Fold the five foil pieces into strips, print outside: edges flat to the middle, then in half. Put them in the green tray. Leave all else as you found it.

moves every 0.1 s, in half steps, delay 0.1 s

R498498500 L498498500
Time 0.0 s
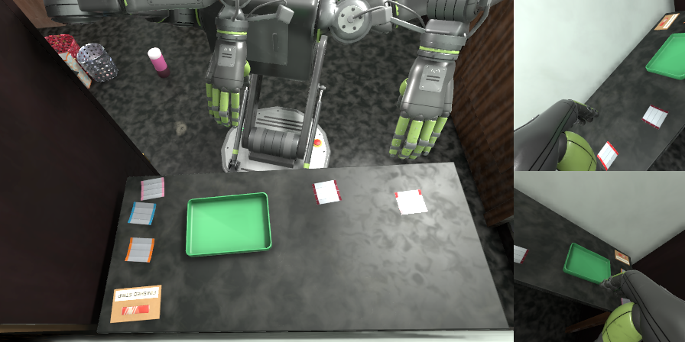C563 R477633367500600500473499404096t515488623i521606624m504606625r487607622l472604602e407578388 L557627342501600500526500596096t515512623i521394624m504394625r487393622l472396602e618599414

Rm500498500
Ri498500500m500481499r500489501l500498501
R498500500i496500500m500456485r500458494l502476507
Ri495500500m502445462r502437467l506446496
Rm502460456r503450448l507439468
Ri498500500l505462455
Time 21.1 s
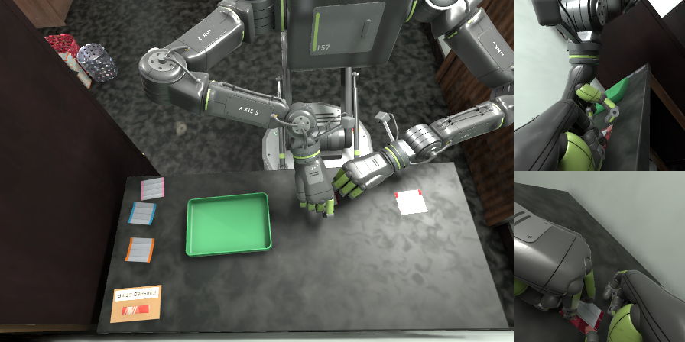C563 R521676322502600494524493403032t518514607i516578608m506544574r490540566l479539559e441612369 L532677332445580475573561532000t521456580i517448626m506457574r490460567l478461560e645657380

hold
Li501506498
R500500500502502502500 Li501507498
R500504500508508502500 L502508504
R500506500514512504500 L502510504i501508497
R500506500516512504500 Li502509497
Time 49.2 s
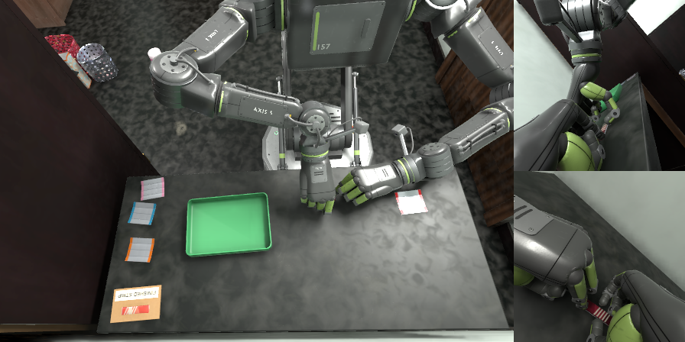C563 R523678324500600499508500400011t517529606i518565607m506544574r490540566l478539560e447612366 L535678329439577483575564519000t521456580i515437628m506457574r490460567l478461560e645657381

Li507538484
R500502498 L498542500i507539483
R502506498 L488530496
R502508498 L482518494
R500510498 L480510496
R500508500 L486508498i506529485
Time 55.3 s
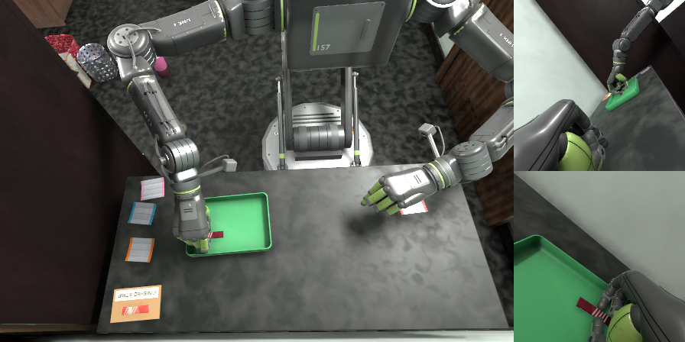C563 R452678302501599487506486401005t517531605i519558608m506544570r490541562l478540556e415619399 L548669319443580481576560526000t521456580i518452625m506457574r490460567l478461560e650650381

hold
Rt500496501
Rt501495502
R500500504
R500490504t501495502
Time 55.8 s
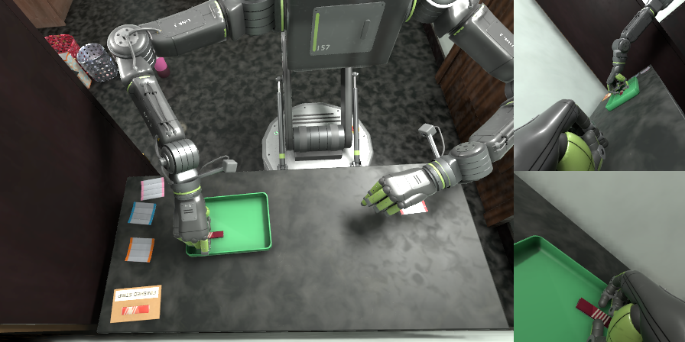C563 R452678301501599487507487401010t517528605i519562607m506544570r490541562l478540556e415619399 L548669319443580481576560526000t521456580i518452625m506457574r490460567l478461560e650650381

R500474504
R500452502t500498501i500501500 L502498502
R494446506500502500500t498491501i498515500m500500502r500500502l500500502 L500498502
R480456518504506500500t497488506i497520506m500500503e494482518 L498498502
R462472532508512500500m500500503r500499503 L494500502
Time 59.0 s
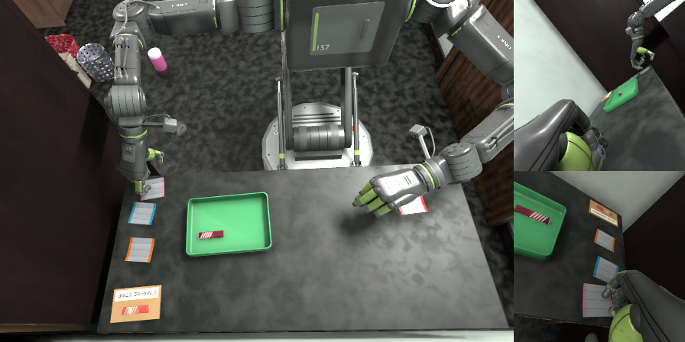C563 R415674344505599513466514407037t515511612i515582613m506544574r490540566l479539559e408627435 L543670319443580481576560525000t521456580i518452625m506457574r490460567l478461560e648650379

R518514500
R536506502
R552506502
R564506502
R570506502
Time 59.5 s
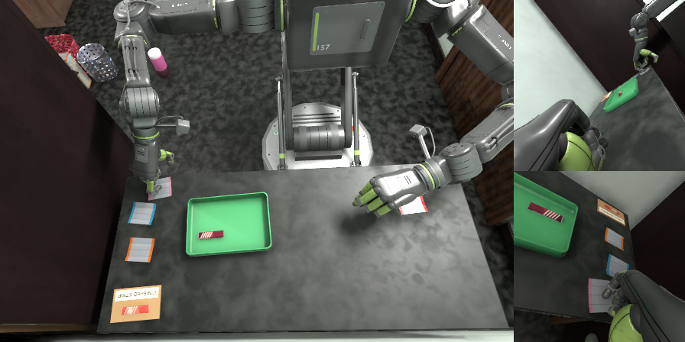C563 R422677344505599512466513407036t515511612i515581612m506544574r490540566l479539559e408627435 L543670319443580481576560525000t521456580i518452625m506457574r490460567l478461560e648650379

R570506502i501502502
R570506504
R570506504
R570506502i500503502
R570506502
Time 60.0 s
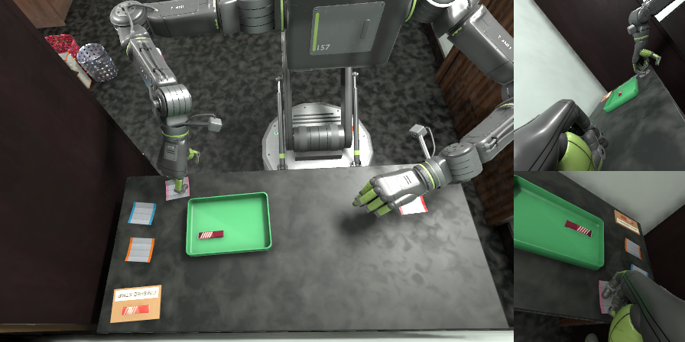C563 R442677344504599512466512407037t515511612i515582613m506544574r490540566l479539559e408624426 L543670319443580480576560525000t521456580i518452625m506457574r490460567l478461560e648650379

R572506504e508478452 Le500500500
R572508504
R572508504i501501502
R570508506506498498500
R572508506i501500502
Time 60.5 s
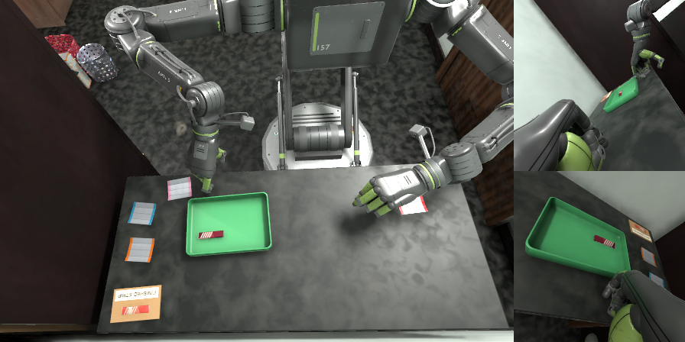C563 R458677344504599511466512407038t515511612i514584613m506544574r490540566l479539559e410620416 L543670319443580480576560525000t521456580i518452625m506457574r490460567l478461560e648650379

R572508506
R572508506
R572510506i502499502
R570510506
R570510506e542478432
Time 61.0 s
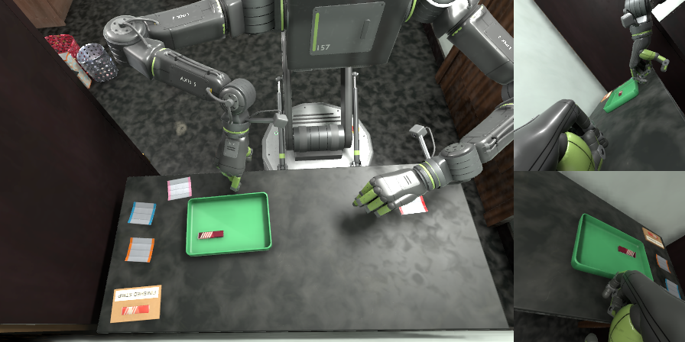C563 R476677344504599511466512407037t515511612i514583613m506544574r490540566l479539559e416615400 L543670319443580480576560526000t521456580i518452625m506457574r490460567l478461560e648650379

R572510506
R566510506
R542510506
R518510504
hold
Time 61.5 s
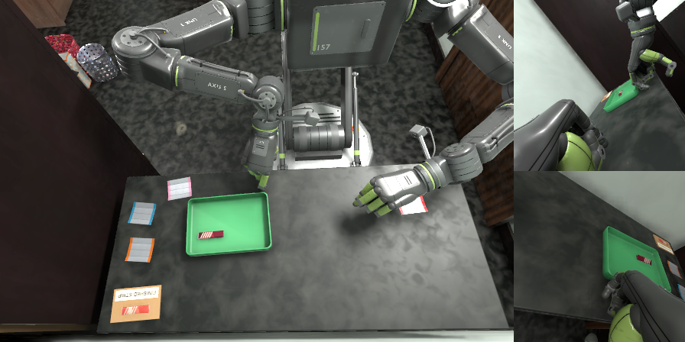C563 R491676344504599511466512407037t515511612i515582613m506544574r490540566l479539559e426610385 L544670319443580481576560526000t521456580i518452625m506457574r490460567l478461560e648650379

hold
R532510504
R558510502
R566510488
R562510474506500500500e558492448
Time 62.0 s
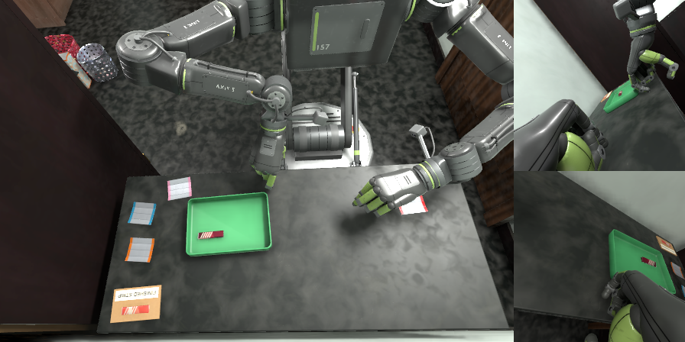C563 R497676344505599511466512407037t515511612i515582613m506544574r490540566l479539559e430610380 L543670319443580480576560526000t521456580i518452625m506457574r490460567l478461560e648650379

R558510464e560494452
R556508460i501504502e556498458
R556508460i501506502
R556508458i500507502
R554508458i500508502
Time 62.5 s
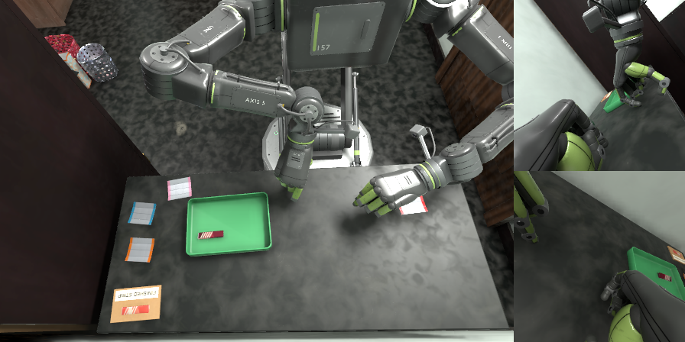C563 R512677334505599512465513407035t515511612i516578613m506544574r490540566l479539559e445608368 L543670319443580480576560526000t521456580i518452625m506457574r490460567l478461560e648650379

R552508460i500509502
R544508468i500509502
R532510478i500509502
R518510488
R508506496i500508503
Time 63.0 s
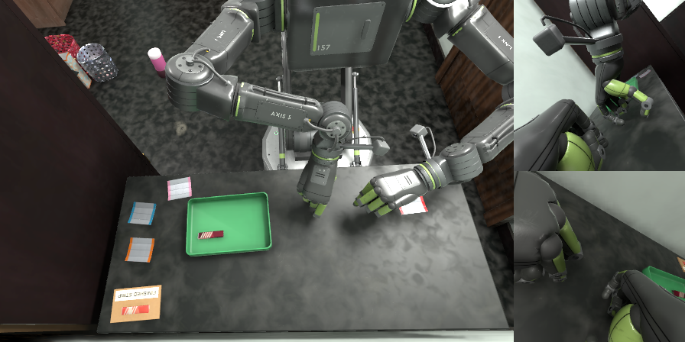C563 R524676324505599512465513407037t515511612i515581613m506544574r490540566l479539559e458609361 L544670319443580480576560525000t521456580i518452625m506457574r490460567l478461560e648650379

R504496500i500508503 L498502500
R502482502t501505494i501499496 L496504500
R498464500502494500500i501494494e494476508 L494504500
R494452498498490500500t501504495i501491494 L492504502
R490458496494484500500t500504499i500494498 L492504504
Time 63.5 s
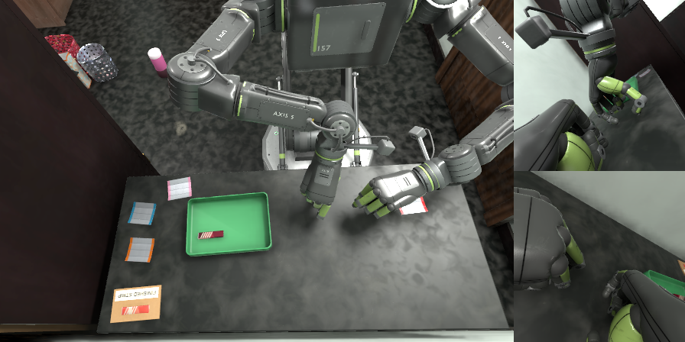C563 R524671324504599513468514406031t516516607i516579609m506544574r490540566l479539559e457605363 L543671318443580481576560526000t521456580i518452625m506457574r490460567l478461560e647651378

R486472494494476500500t500504500i500496499 L492504504
R482484490492472500500t500501500i500499499 L492504502
R482492490492472500500t500503499i500497499m500500499r500500499l500500499 L492506502
R482496490492470500500t500499500i500499500m500500499r500499500l500500501 L494504502
R484498492492472500500t500502499i500496499r500500499l500500499 L496502502
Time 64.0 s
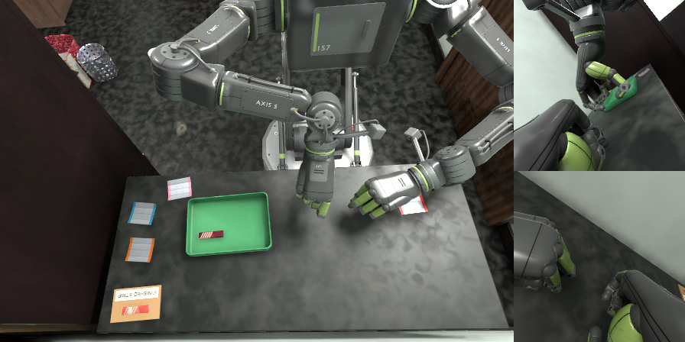C563 R521666321502600508488508401025t516520606i516575607m506544574r490540566l479539559e450605366 L541672319443580481576560526000t521456580i518452625m506457574r490460567l478461560e646651378

R484502492490472500500t500501500i500499500m500500501r500500501l500500501
R484506492490472500500i500498500m500499500r500501500l501500500e468508518
R486514494494478500500i500501501m500500501r500500501l500500501
R490518496496486500500
R496514500498492500500
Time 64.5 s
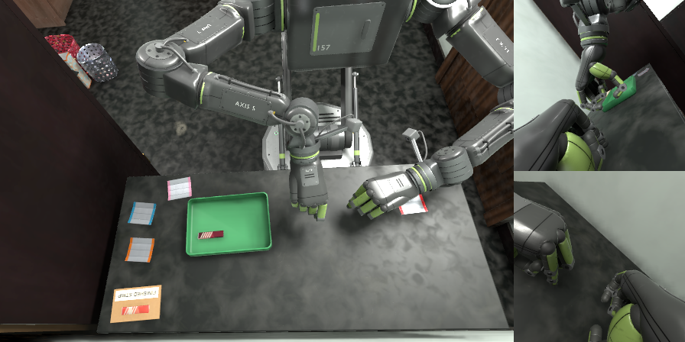C563 R516668318500600501513501401021t516521606i517572607m506543574r490540566l479539559e442607370 L540673319443580481576560526000t521456580i518452625m506457574r490460567l478461560e646652378

hold
hold
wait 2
L498498502
hold
L498498502
